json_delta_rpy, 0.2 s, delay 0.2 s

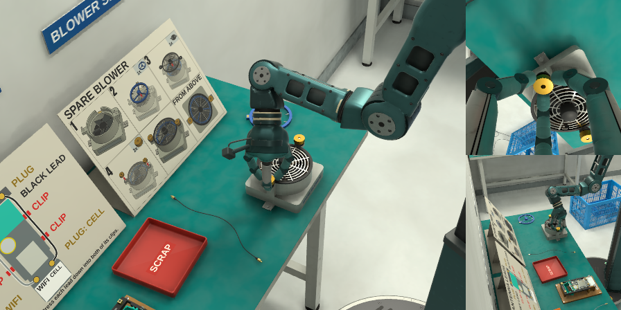R 343 182 94, 0 1 -100, 77 -64 0, 25, tips 0 -20 153, 18 10 153, -19 11 152. Camera -400 712 1076, 61 -36 -70, -57 -82 -7

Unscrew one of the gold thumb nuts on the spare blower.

{"arm": {"grip": 0.26, "thumb": {"thumb_x": 0.0, "thumb_y": -3.6, "thumb_z": 0.2}, "index": {"index_x": 1.6, "index_y": 1.1, "index_z": -0.1}, "middle": {"middle_x": -1.6, "middle_y": 0.8, "middle_z": 0.6}}}
